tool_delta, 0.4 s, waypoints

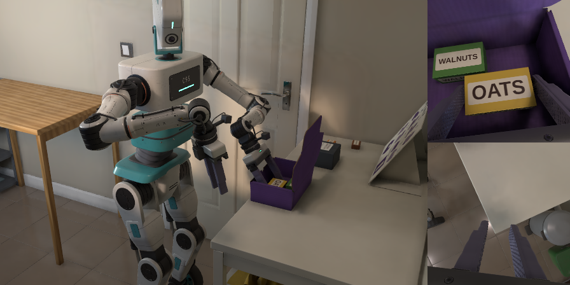R 18 673 1249, 22 97 10, 50 -2 -87, 35. L 233 828 1526, 52 81 -27, -46 0 -89, 109. Base. Camera 1694, 0 39 92, 100 0 0

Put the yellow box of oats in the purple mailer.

L546498436 B500500500
